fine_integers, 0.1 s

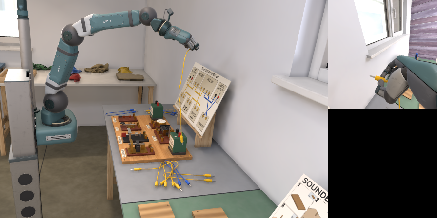R 600 -352 592, 76 10 -65, 15 -99 2, 1, tips 18 35 106, 19 56 108, 6 46 62. Base. Camera -13 -1443 755, 39 86 -33, 92 -39 7
60036,-35164,59238,-28007,-2300,-12984,115,1763,3458,10622,1856,5594,10840,642,4552,6170,0,0,0

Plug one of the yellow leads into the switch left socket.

60025,-35168,59244,-27983,-2326,-12984,0,1877,4582,10030,2049,4498,10140,644,4549,6180,-2,0,5
